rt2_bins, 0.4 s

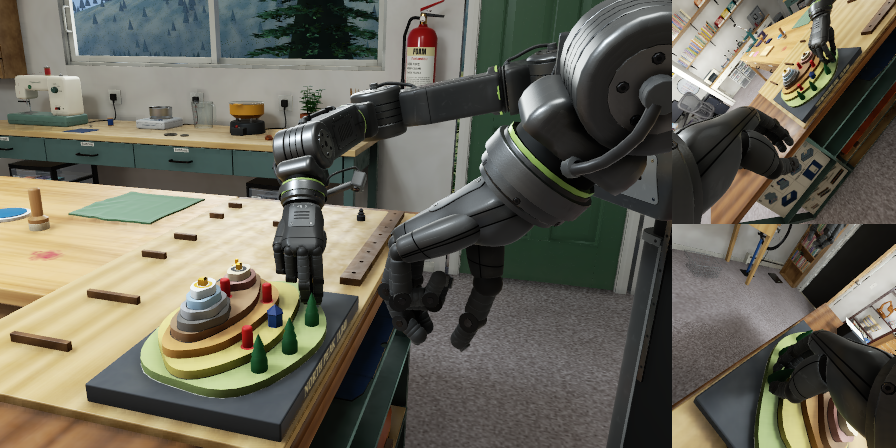R 536 -7 64, -2 3 -100, 26 97 3, 12, tips 13 26 105, 20 50 106, 5 51 105, -8 34 51, -18 34 47. L 510 330 183, 0 0 -100, -72 70 0, 15, tips 13 -25 105, 20 -54 105, 6 -53 106, -8 -34 56, -18 -33 50. Base. Camera 663 649 366, -22 -93 -30, -97 23 1

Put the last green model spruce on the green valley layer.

0 127 128 125 128 128 128 255 127 125 129 128 130 129 128 128 128 128 128 128 128 128 128 128 128 128 128 128 128 207 128 128 128 128 128 128 128 128 128 128 128 128 128 128 128 128 128 128
